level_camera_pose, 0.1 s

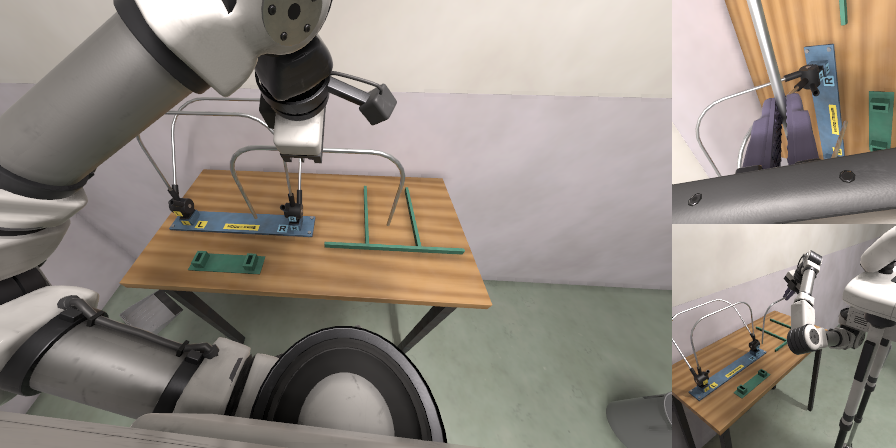R -34 191 319, 3 84 54, -6 54 -84, 7. Base. Camera 549, 0 76 65, 100 0 0
R491548330503584554494554416007 B500500500

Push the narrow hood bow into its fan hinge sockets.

R478548328503580560495560420000
